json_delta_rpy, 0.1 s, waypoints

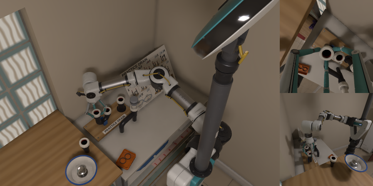R 708 -16 171, 0 0 -100, 11 -99 0, 47, tips 0 -29 198, 27 16 199, -25 15 199. Base. Camera -142 495 1522, 44 -46 -77, -72 -69 0

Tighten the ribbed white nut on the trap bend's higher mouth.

{"arm": {"position": {"x": 0.7, "y": 0.1, "z": 1.2}, "rotation": {"roll": 0.1, "pitch": 0.1, "yaw": 4.0}, "grip": 0.26, "thumb": {"thumb_x": 0.0, "thumb_y": -1.1, "thumb_z": 0.0}, "index": {"index_x": 1.5, "index_y": 0.0, "index_z": 0.0}, "middle": {"middle_x": -0.1, "middle_y": 1.1, "middle_z": 0.0}}, "base": {"forward": 0.0, "left": -0.9, "turn_left": 0.0}}
